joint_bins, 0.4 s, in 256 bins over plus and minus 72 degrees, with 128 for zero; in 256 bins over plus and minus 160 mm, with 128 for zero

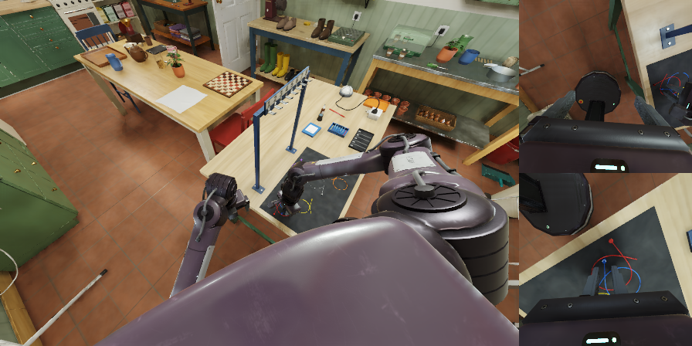R joints 45 59 -93 95 -48 -25 -154, 343 -294 14, 0 0 -100, 100 2 0, 21. L joints 5 -6 -41 100 -4 -108 45, 372 -54 180, 0 0 -100, 0 -100 0, 110. Torso joints 895. Base. Camera 118 -36 792, 50 -26 -82, -46 -89 0

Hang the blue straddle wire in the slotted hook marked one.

128 127 128 127 127 128 128 49 128 128 128 128 128 128 128 255 128 128 128 128
